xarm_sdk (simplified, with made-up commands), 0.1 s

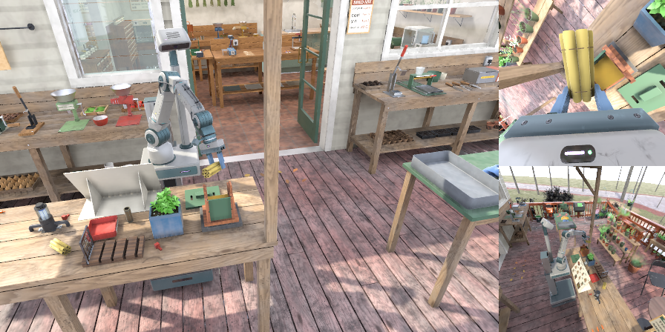R 565 305 315, 33 19 -93, -57 -74 -35, 44. Base. Camera 1790 224 1034, -85 16 -51, 20 98 -3
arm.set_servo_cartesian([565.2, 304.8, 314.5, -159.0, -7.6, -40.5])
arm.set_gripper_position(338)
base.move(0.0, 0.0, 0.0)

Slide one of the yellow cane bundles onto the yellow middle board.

arm.set_servo_cartesian([513.0, 316.2, 302.5, -160.9, -9.6, -29.8])
arm.set_gripper_position(260)
